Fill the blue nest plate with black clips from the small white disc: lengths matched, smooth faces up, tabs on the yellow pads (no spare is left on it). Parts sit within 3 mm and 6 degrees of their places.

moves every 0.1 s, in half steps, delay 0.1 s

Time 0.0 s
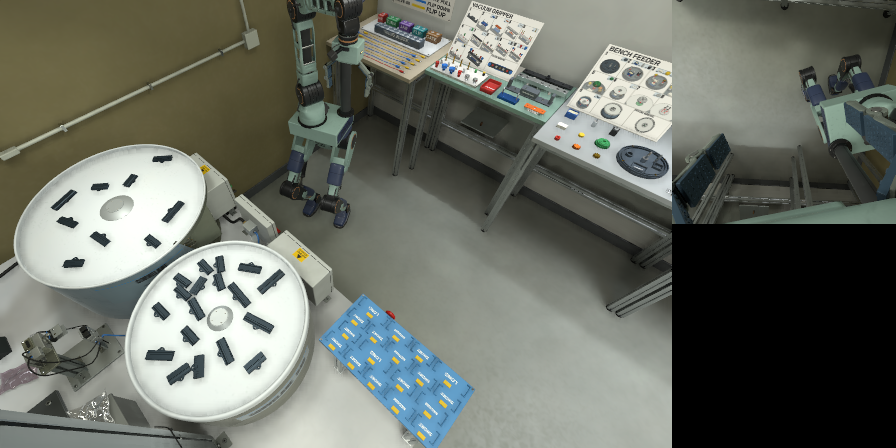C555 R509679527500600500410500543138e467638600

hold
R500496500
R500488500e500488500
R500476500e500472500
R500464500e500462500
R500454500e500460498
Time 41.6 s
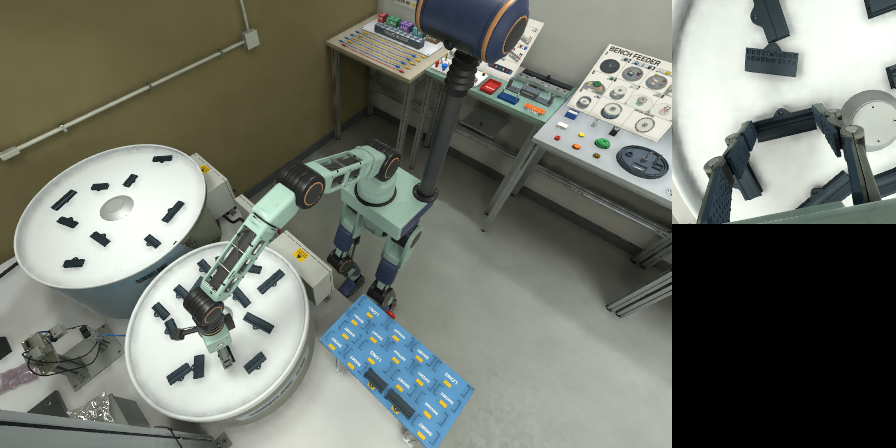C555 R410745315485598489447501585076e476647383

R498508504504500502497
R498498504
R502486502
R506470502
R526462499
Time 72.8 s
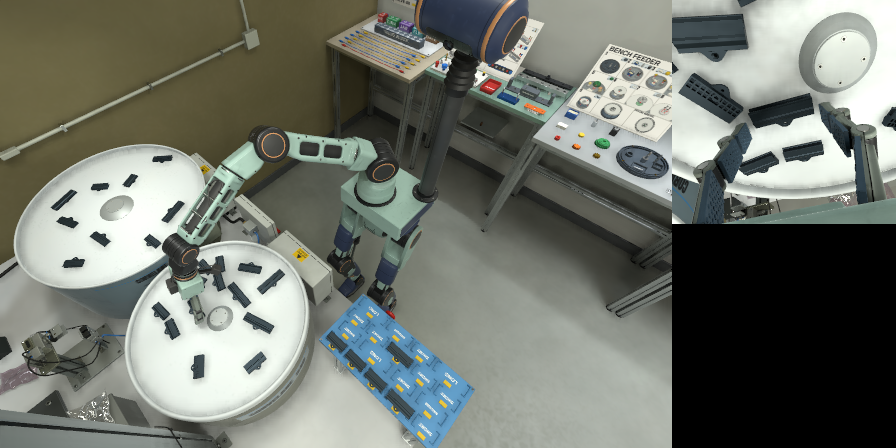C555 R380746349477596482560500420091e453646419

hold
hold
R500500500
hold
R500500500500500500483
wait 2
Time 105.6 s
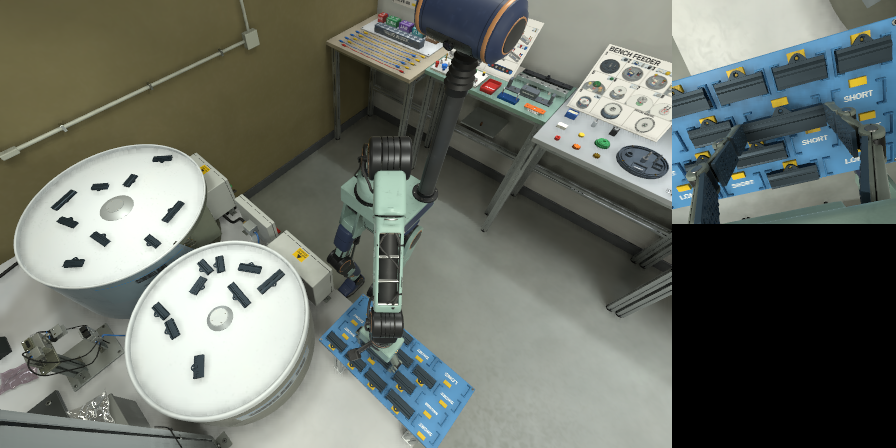C555 R522748311500600501429500570100e525623379

hold
R498510500
R498520498
R498522498
R500518500
R500512500
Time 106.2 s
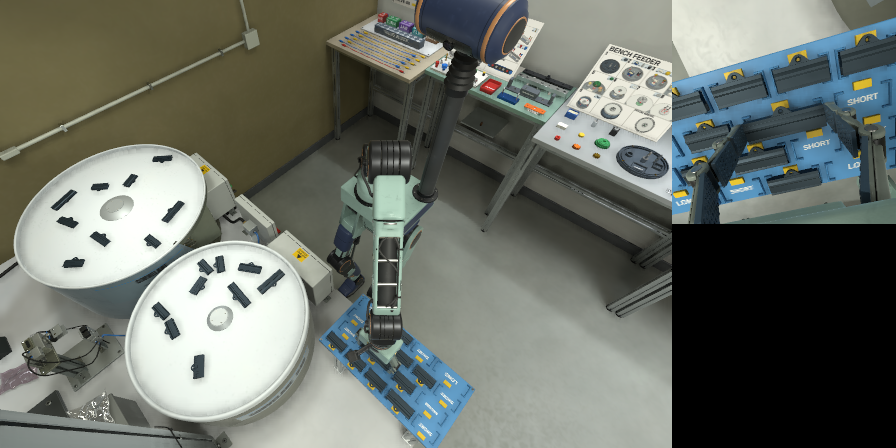C555 R522751311500600501429500570100e525625377

R500508500
R500504500
R500502500
hold
hold
R500500500502500500514
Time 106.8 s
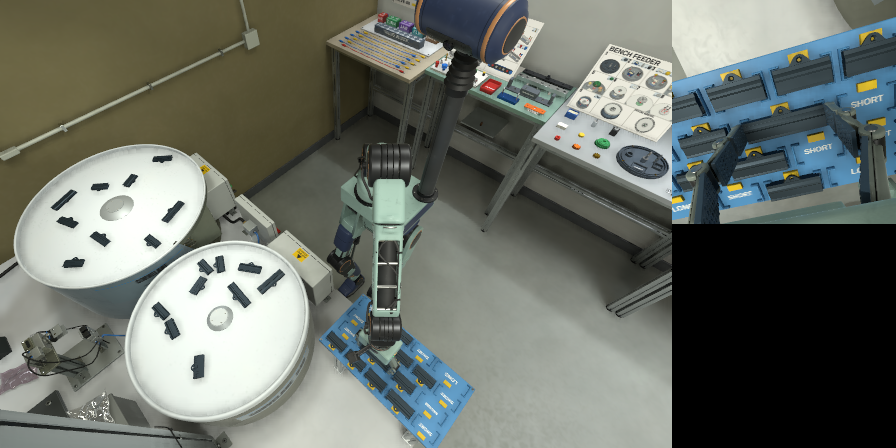C555 R522753311500600501429500570100e525626376

R500500500502500500503
R500496500
R500486500
R496476502
R492468504
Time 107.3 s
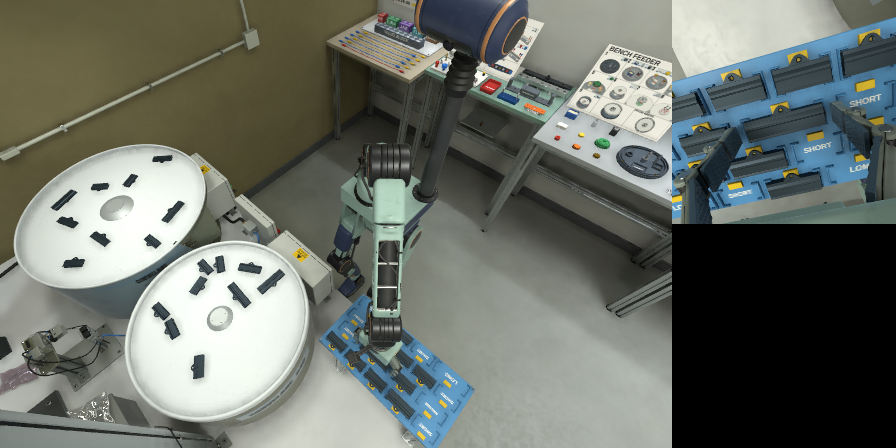C555 R522752311500600501429499570114e525625376

R474466511
R449470523500502500500
R421474534
R401476542
R391480547
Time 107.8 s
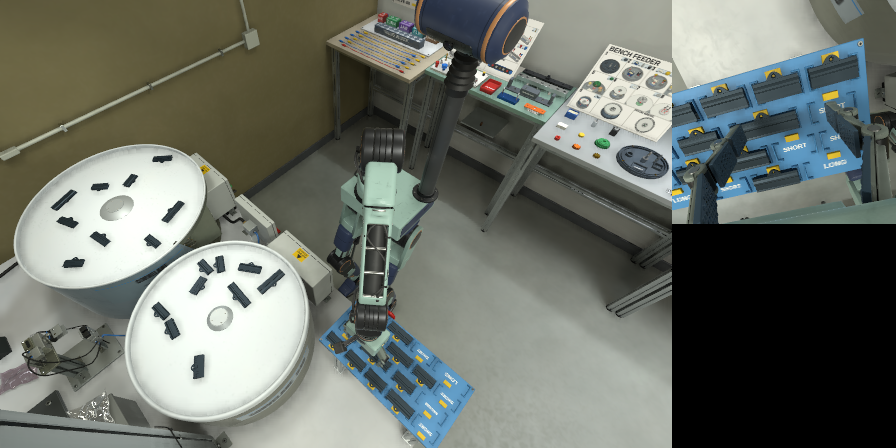C555 R511744315500600501430499571103e521620383

R389482547500502500500
R389484549
R389484549
R389488549
R389488547500502500500
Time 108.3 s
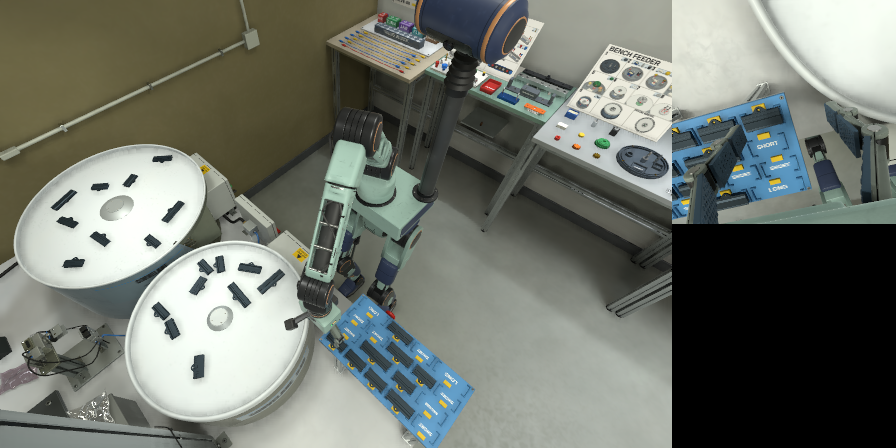C555 R481739328500600501430500571103e508615392

R391490545
R387490547
R387492547
R389494547500502502500
R391496549
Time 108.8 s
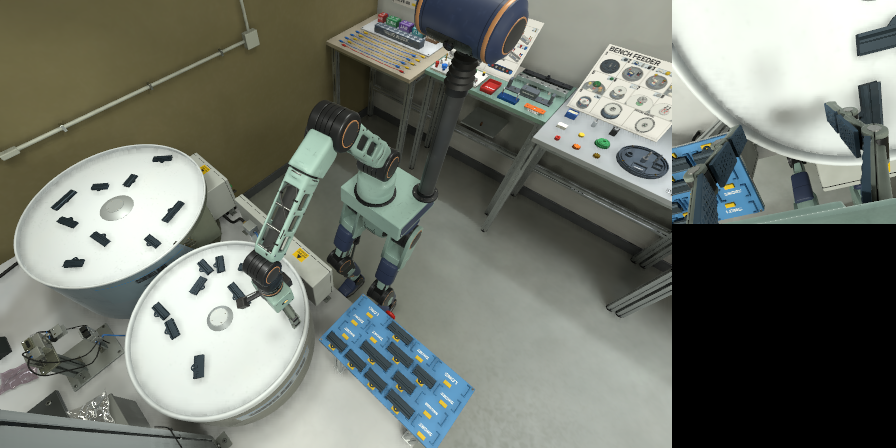C555 R451736341501600500431500572103e496616398

R389496547
R395498545500502500500
R409502538
R427504532
R443506525
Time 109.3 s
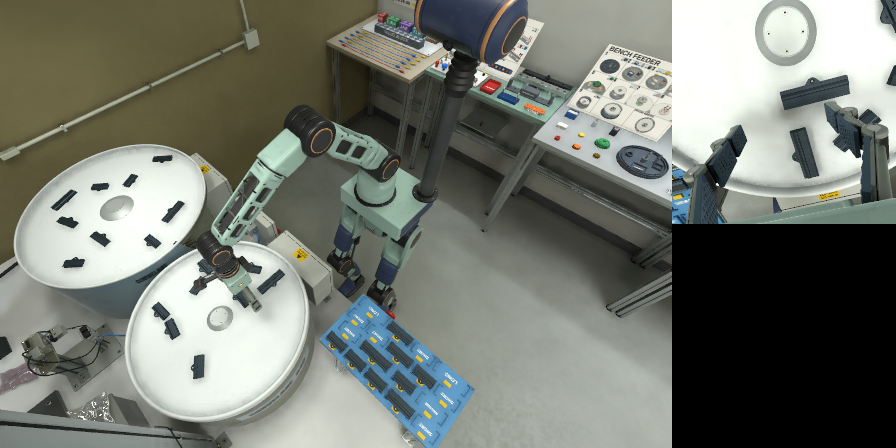C555 R422735354501600500432501573103e482623401

R458510517
R474512511
R488508504
R494504502
hold
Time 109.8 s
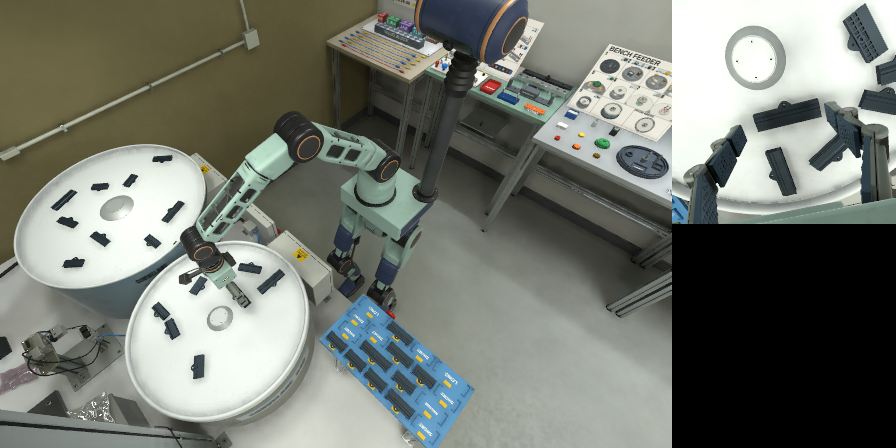C555 R413738358501600500432500573103e476627402

hold
hold
R502514504500500502509
R506530508
R506536508
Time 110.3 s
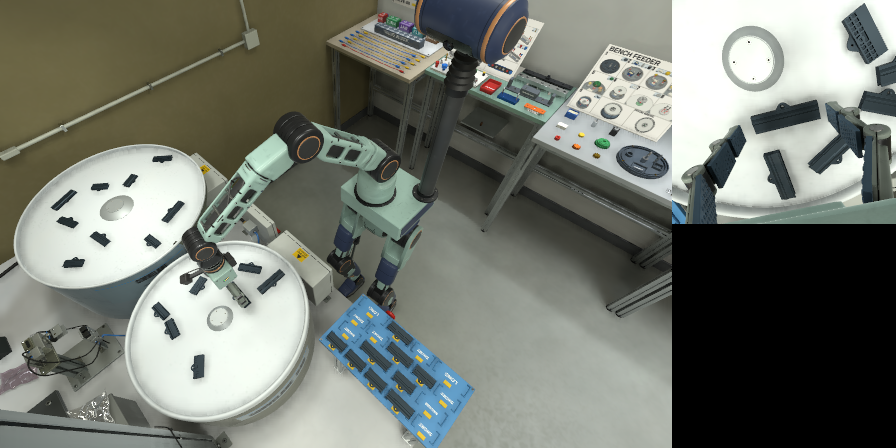C555 R413740359500600500432500573109e476627402

R504532504
R502528504
R502522502
R500514500
R500508498
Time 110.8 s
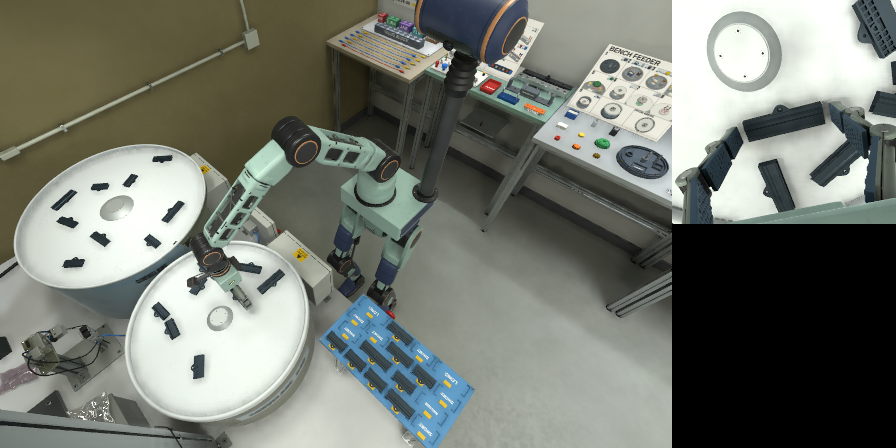C555 R414748360500600500432500573112e474629401

hold
hold
hold
R500500500500502500483
hold
R500500500500500500500
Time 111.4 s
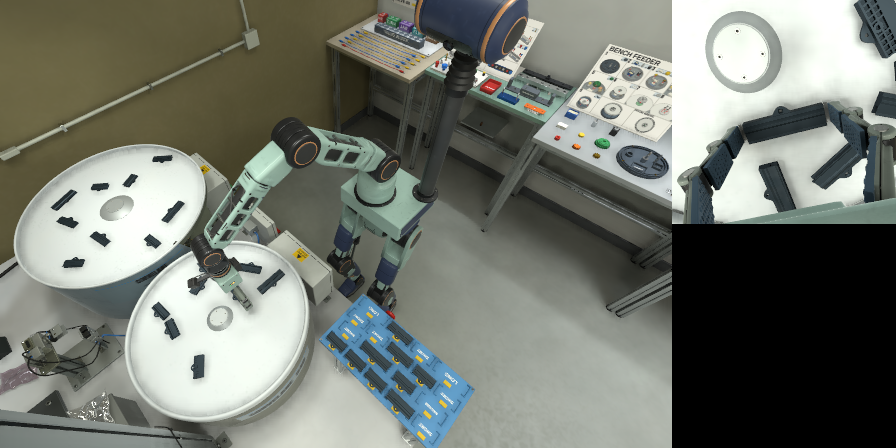C555 R413748359500600500432500574105e474630400

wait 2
R500500500500500500494
R500494500
R500486500
R502474500
R508464500
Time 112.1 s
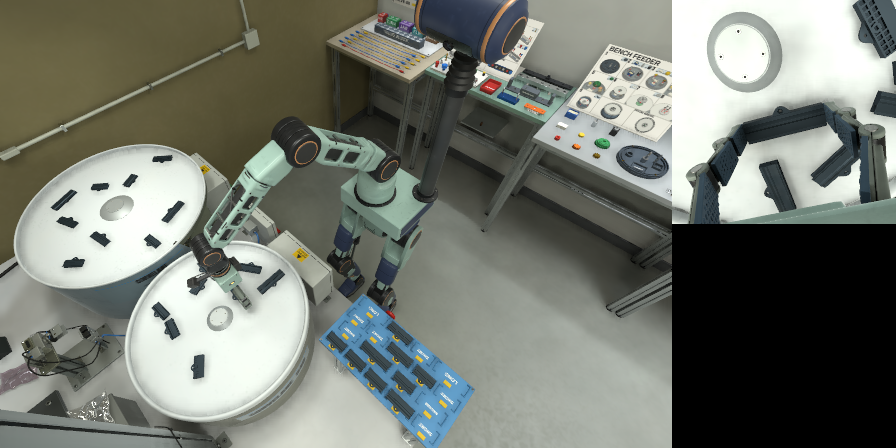C555 R414746360500600500432500573100e475628401

R528460497
R560466493
R590476488
R614482485502498500500
R624488485
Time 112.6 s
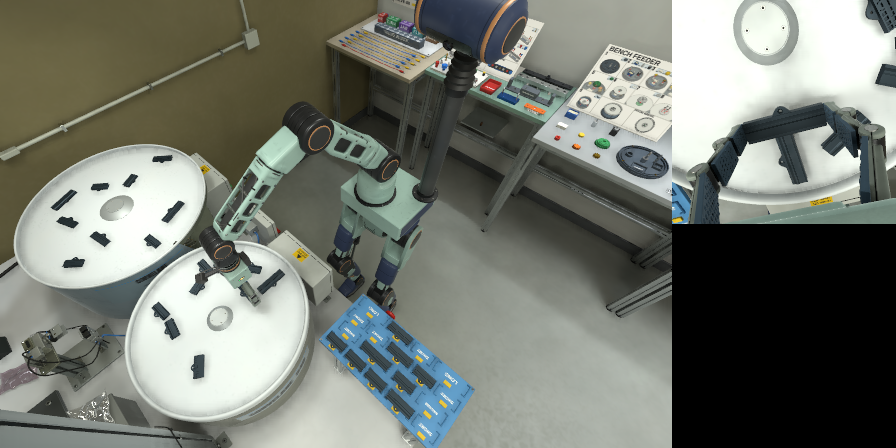C555 R425738358499600500432500574100e484620403

R628494485500498498500
R626500485
R630502485
R630504485502498498500
R626506483
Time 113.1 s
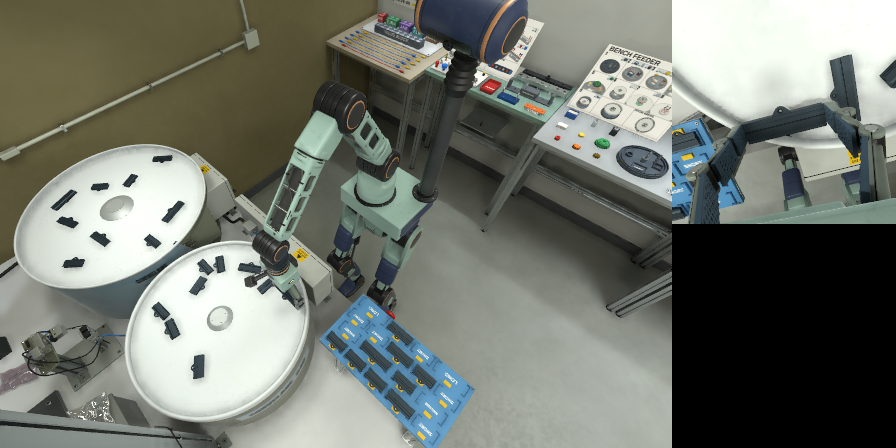C555 R460737354499600500431499573100e502609405

R626510483500498498500
R628512485500498498500
R628514485
R626516483500498498500
R616518485
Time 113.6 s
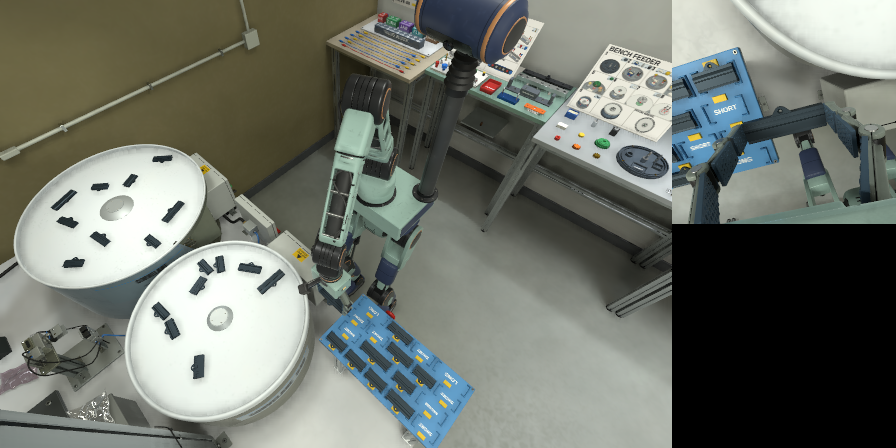C555 R495740349499600500430499572100e516606405

R602520489
R582522490500498498500
R562522492
R544520495
R526518497
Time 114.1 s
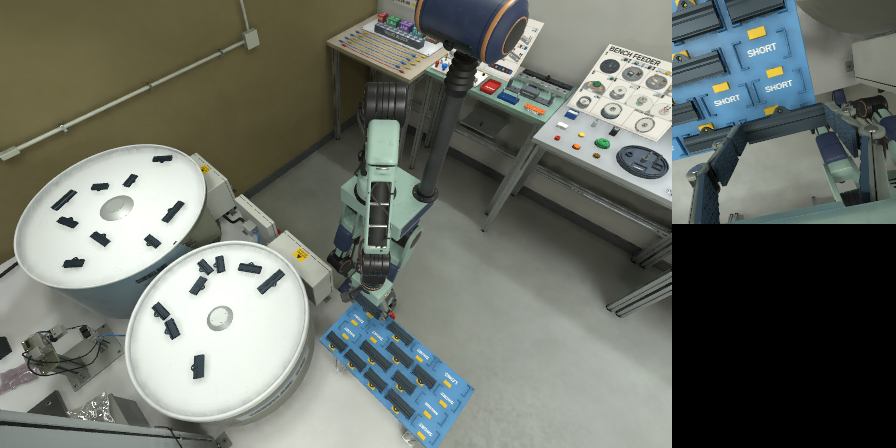C555 R521746346500600501429499571100e525607400

R512514498
hold
hold
hold
R500510500
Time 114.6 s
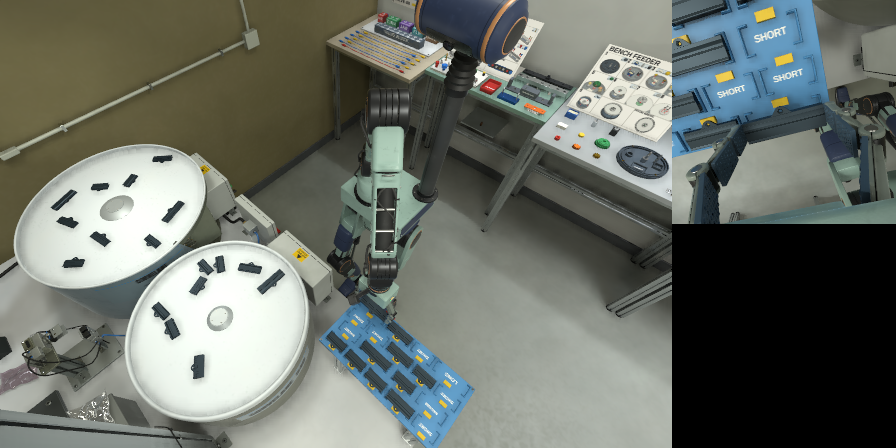C555 R523748345500600501429500571100e525608398

R500520500
R500522500
R500518500
R500514502
R500508500
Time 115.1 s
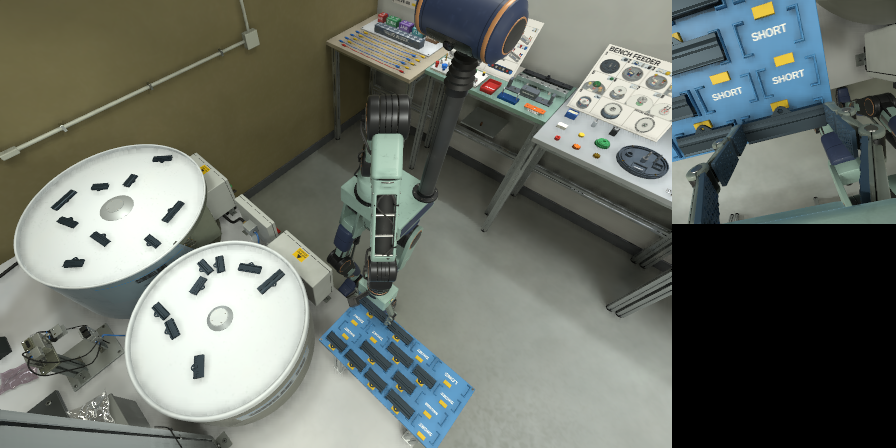C555 R523752345500600501429500571100e525610395

R500504500
hold
hold
hold
R500500500500500502514
R500500500500500502503
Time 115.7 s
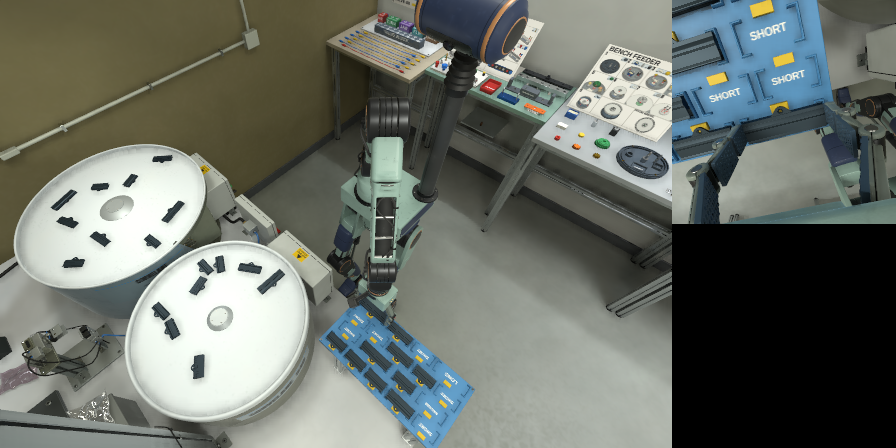C555 R523754345500600501429500571100e525611394

R500494500
R498486500
R494476502
R490468502500502500500
R470466511500504500500
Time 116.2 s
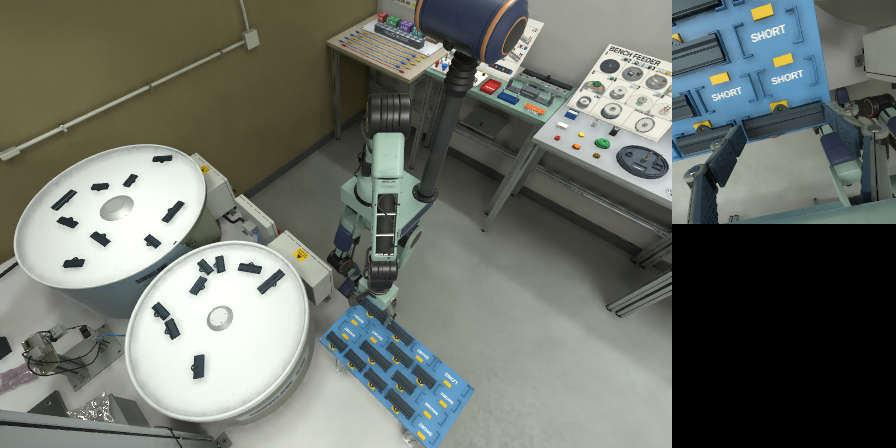C555 R523751345499600500429499571103e525609396

R440472517500506500500
R415476526500510498500
R393478533500512500500
R383480537500512500500
R381482539502512500500
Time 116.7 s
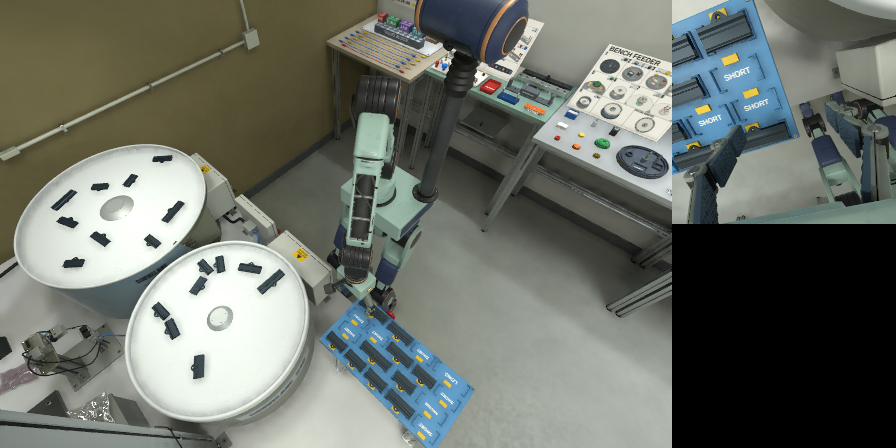C555 R505743351500600500434500575103e519605405

R381484537502512500500
R379486537500514502500
R381486539500514502500
R383486539500512502500
R381490537500512502500
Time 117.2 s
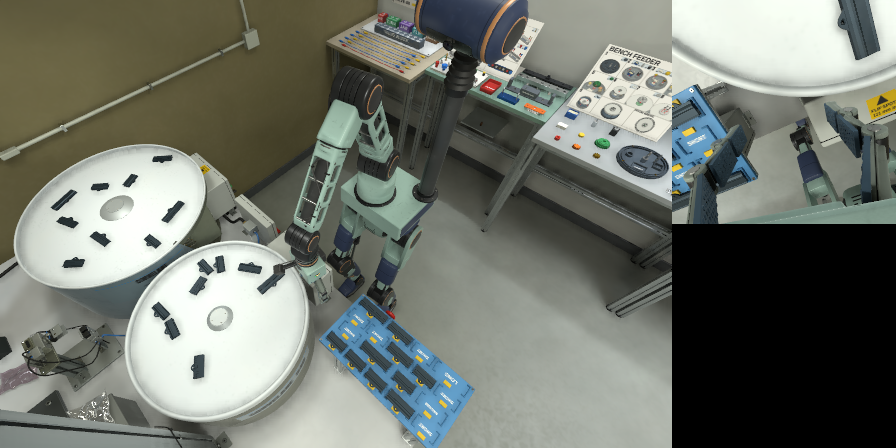C555 R472738362501600500444500583103e509605410

R379490537502514500500
R381490537502514500500
R381492537500512502500
R381494537500512502500
R379494539500514502500
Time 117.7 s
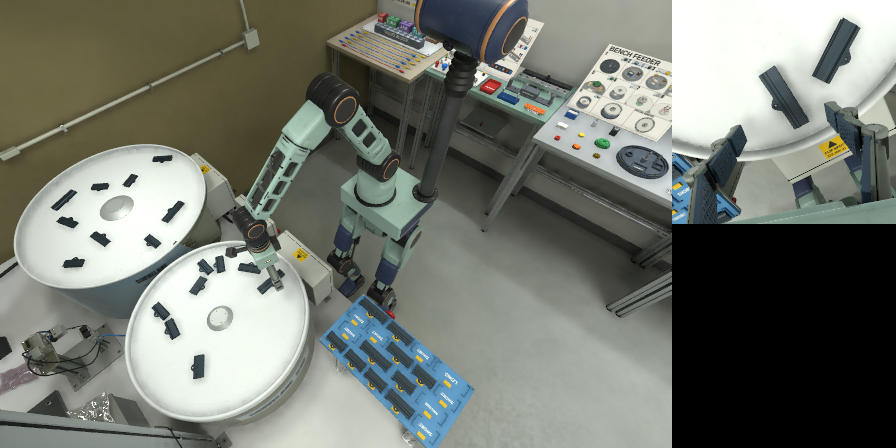C555 R440735372501600500454500589103e495610411

R377496539500514502500
R381496537500512502500
R389498535500512502500
R401502530500510502500
R419504526500508502500
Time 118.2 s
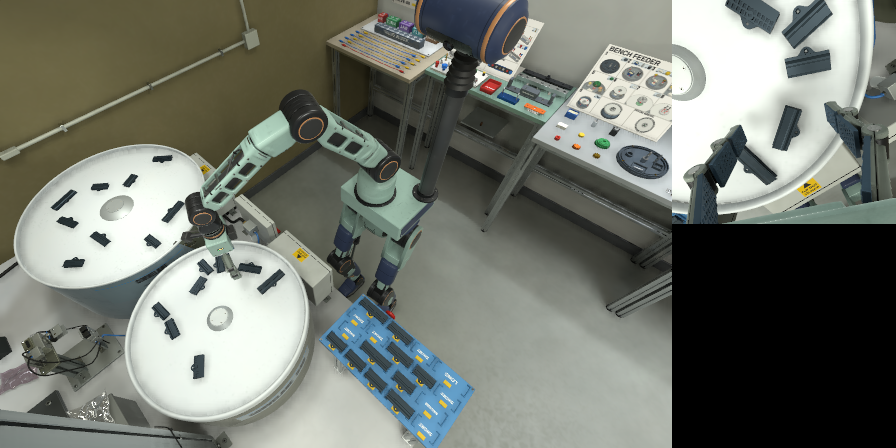C555 R407734383501600500465500594103e478621411

R434506520498508502500
R454508513
R472510509500502502500
R486510504
hold
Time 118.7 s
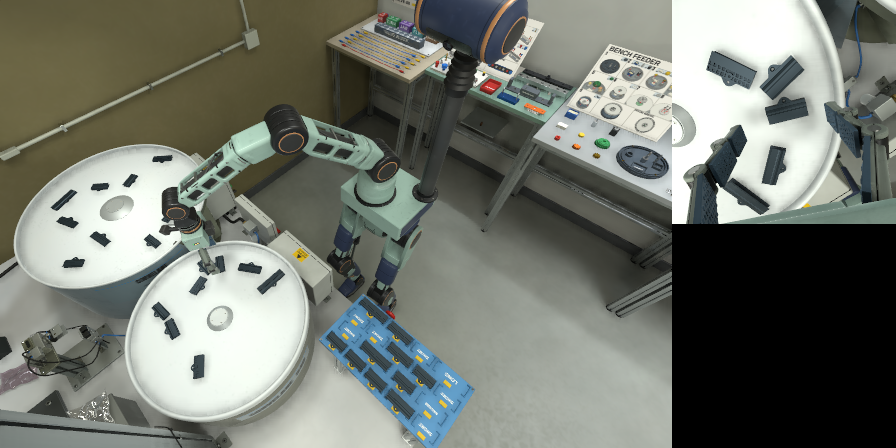C555 R392736388501600500470500596103e467630412

R498500500
hold
hold
R504514502500500500472
R506526502
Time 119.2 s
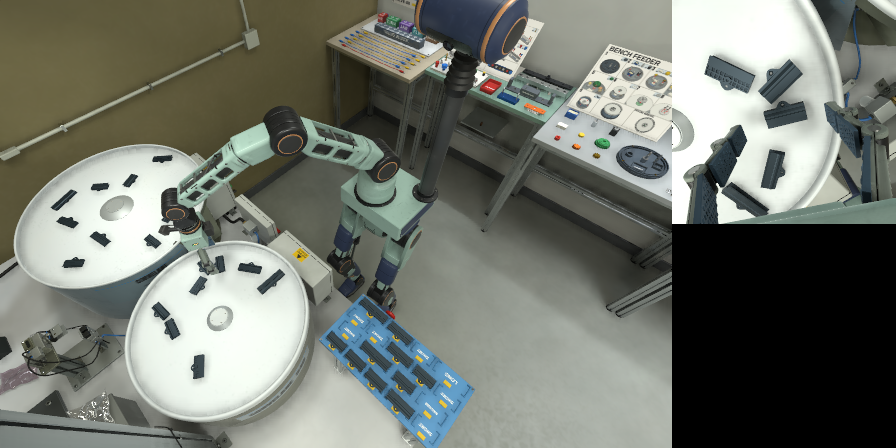C555 R391737388500600500471500596103e467630411

R508530502
R506528502500500502500
R504526502
R502522502
R500516500
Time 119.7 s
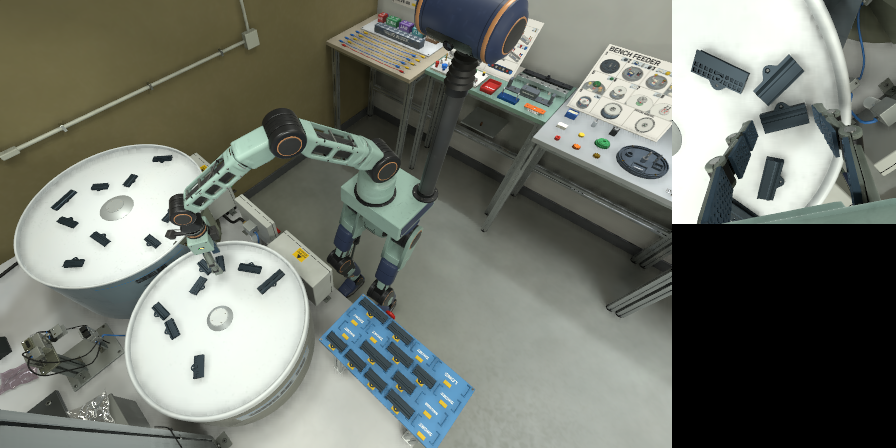C555 R392744389500600500471500596075e466631411

R500512500
hold
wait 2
R500500500500500500483
hold
hold
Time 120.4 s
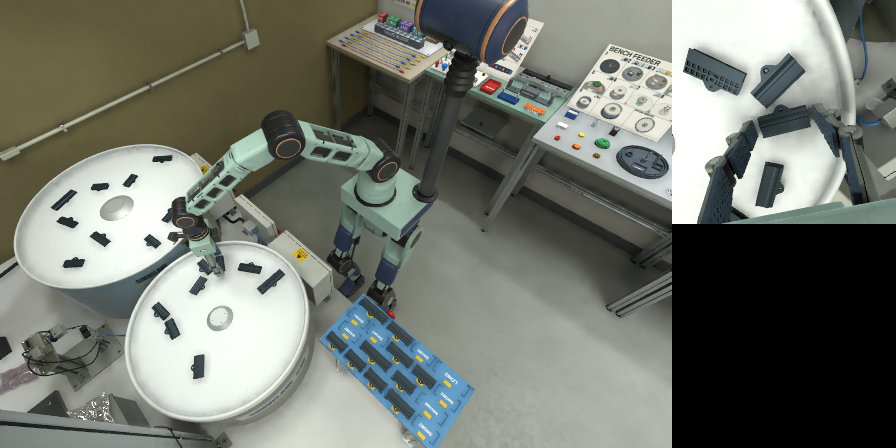C555 R392747389500600500471500596075e466632411

hold
hold
hold
hold
hold
R500494500500500500494
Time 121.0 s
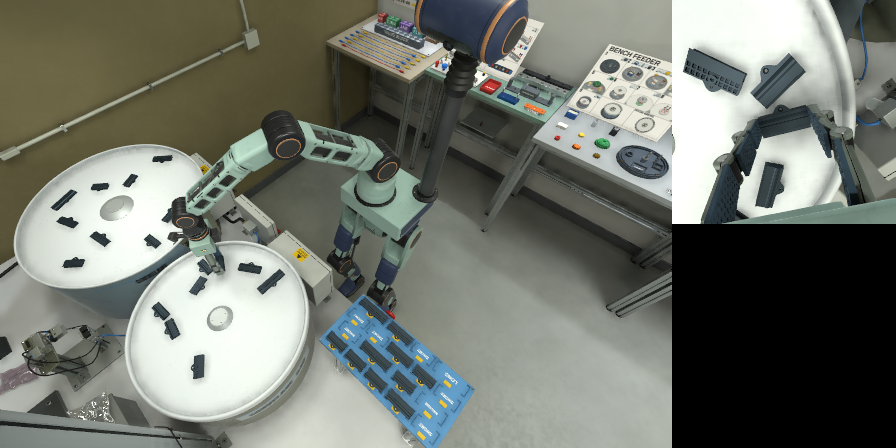C555 R392747389500600500471500596062e465632411

R500484500
R502474498
R508464496
R526460487500496500500
R555464473500492498500
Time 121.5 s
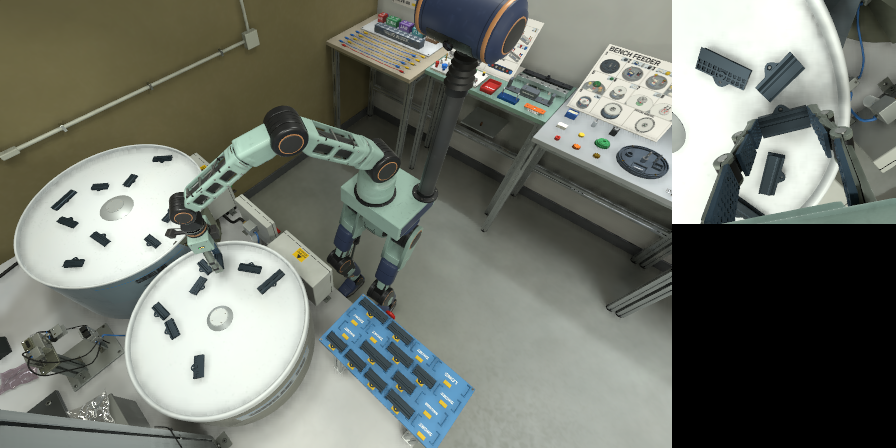C555 R394740388499600500470500595062e468630411

R581472456502490498500
R603476443502488500500
R613482439500486500500
R617488439500486498500
R617492439500486498500
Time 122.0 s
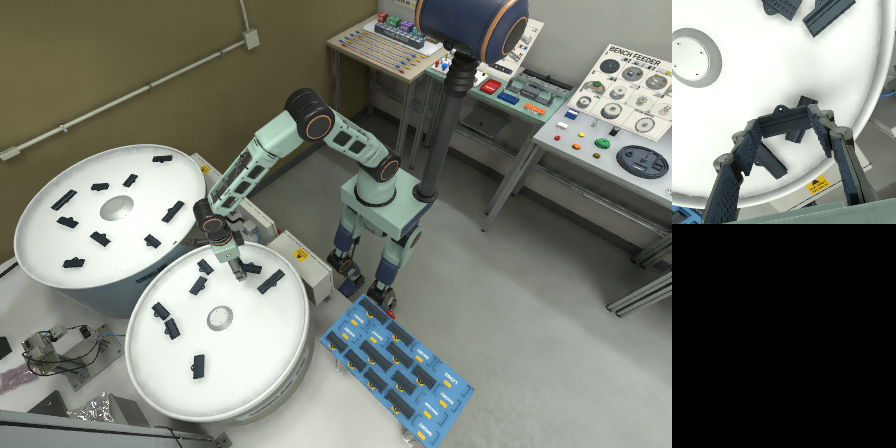C555 R419734375499600500460500592062e483617409

R615496439500484498500
R617498439500484498500
R618500437502486498500
R617502439502486498500
R617504439500484498500
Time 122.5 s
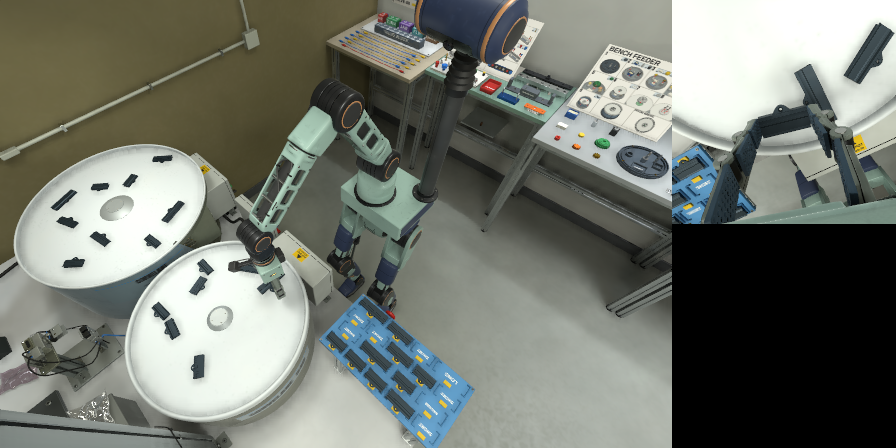C555 R450733358499600501448499585062e499610407

R615508439498484498500
R613510439498486500500
R613516439500486500500
R615520439500486498500
R607524443500486498500
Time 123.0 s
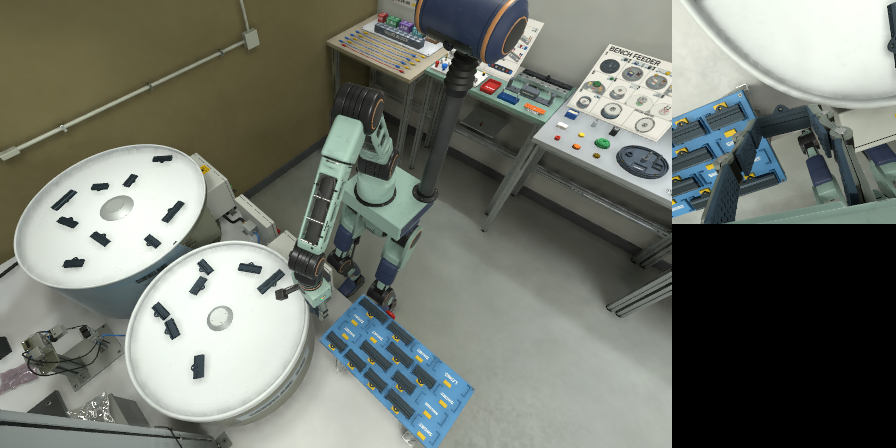C555 R481736341499600501436499577062e510609402

R589524452500488500500
R571528462498492498500
R553530473498494498500
R534530483
R518526490500496500500
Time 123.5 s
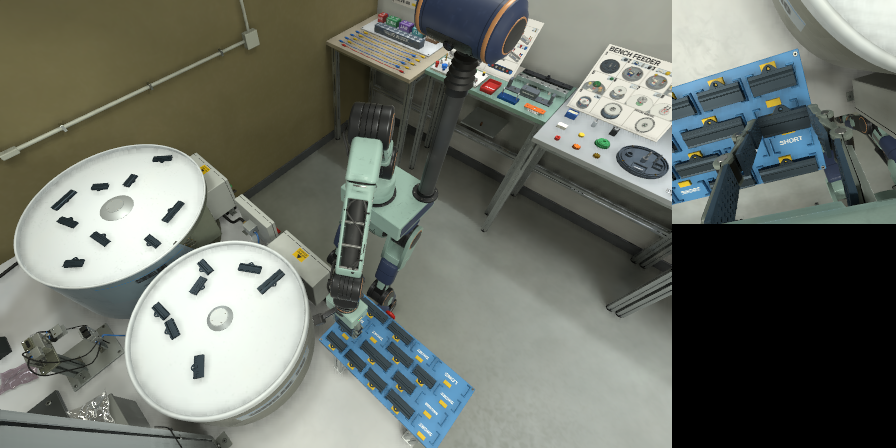C555 R502744330500600501430499571062e516613392

R508518496
hold
hold
hold
hold
R498510500
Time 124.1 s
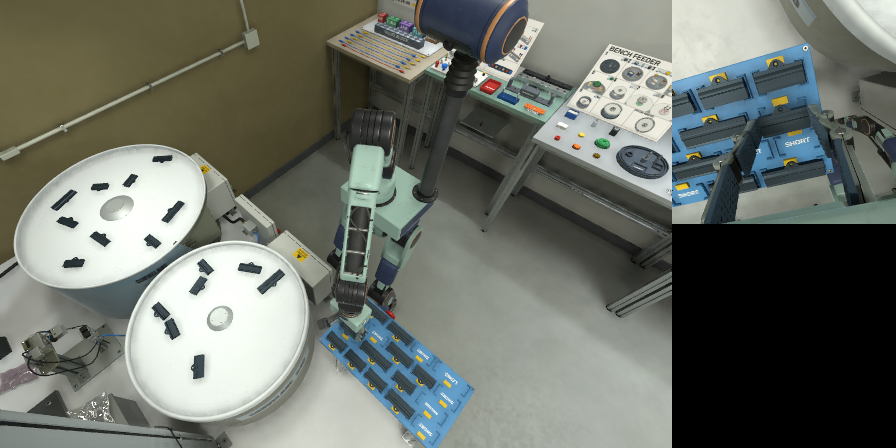C555 R503747329500600501429499570062e517615390

R498520500
R498522498
R500518498
R500512500
R500508500
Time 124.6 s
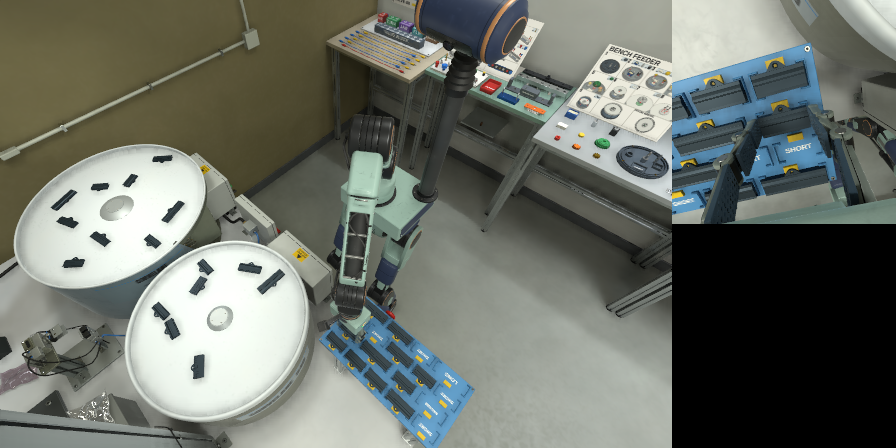C555 R503751329500600501429499570062e516617387

R500504500
hold
hold
R500500500500500500514
R500500500500500500503
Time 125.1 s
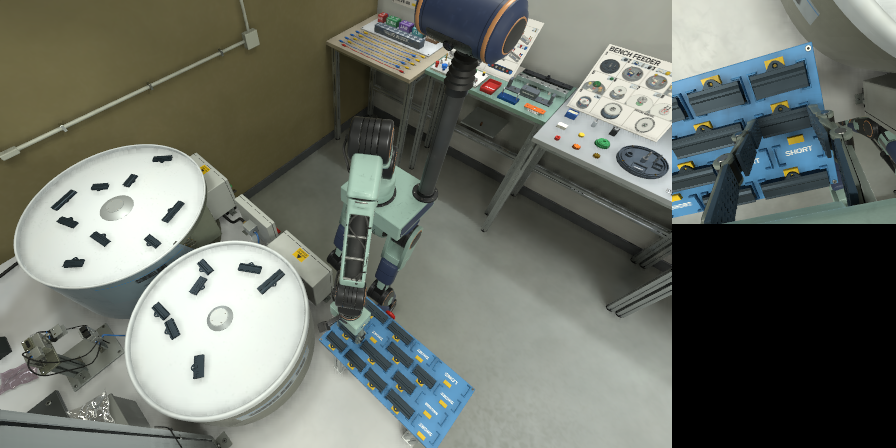C555 R503752329500600501429499570062e516617387

R500498500
R500490500
R500480500
R496470502
R486462506
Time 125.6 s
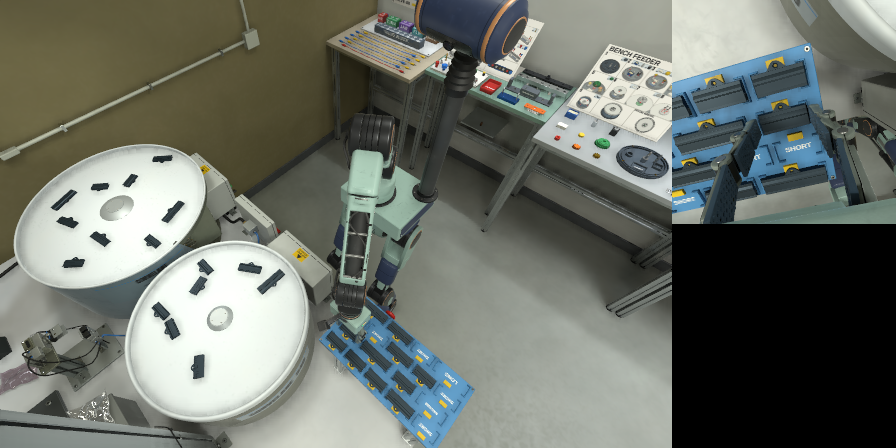C555 R503749329499600501429499570066e516616388

R460460517
R435464530
R411470540
R395474547
R387478549500500500500
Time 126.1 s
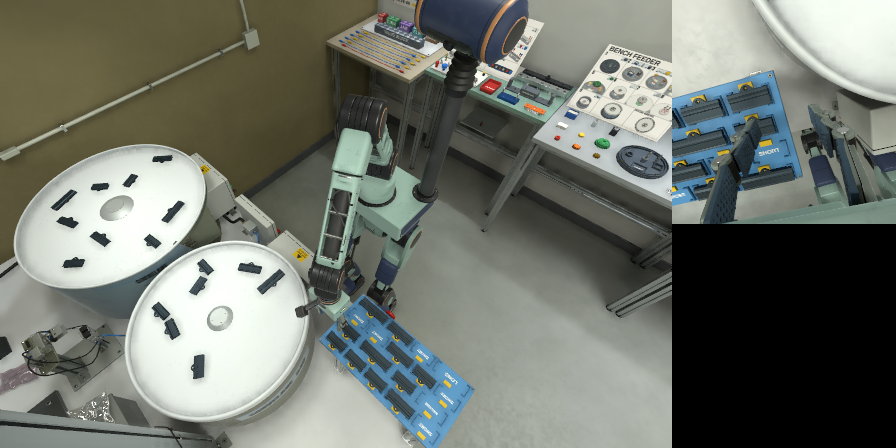C555 R487739336500600500429500570066e512611396

R385482551
R387484551
R385486549
R387488549500498500500
R383490551
